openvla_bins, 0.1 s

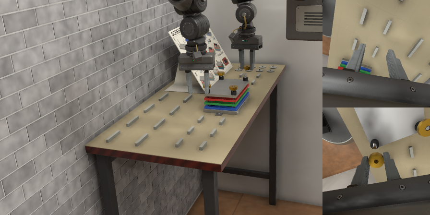R 340 -163 1630, 9 94 34, -83 -12 54, 29. L 123 -58 1362, 9 93 35, -96 -1 27, 44. Base. Camera 569, -9 -93 -35

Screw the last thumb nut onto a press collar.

126 130 126 128 128 128 56 128 128 128 128 128 128 101 128 128 128
